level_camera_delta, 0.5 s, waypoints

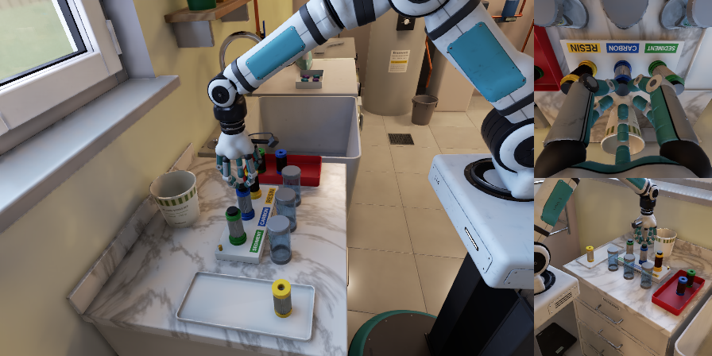R -109 483 669, 0 100 -1, -91 0 -42, 33, tips 0 -24 147, 23 -7 146, 14 20 146, -14 20 147, -24 -8 146. Base. Camera 650, -5 59 81, 100 8 0

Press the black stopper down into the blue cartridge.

R500503500500500500482t500510500i493502500m495493500r506493500l508502500 B500500500
